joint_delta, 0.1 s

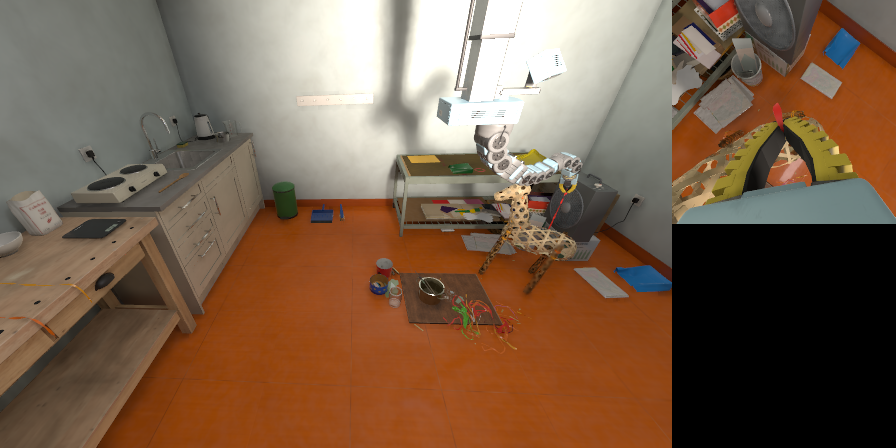R joints -6 20 -11 12 -8 -27 -31, 834 300 757, 40 23 -89, 76 -63 17, 0. Torso joints 121. Base. Camera -564 -1359 1588, -7 84 -54, 100 5 -4

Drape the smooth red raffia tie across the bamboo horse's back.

R507472503522496496448501 B500500500
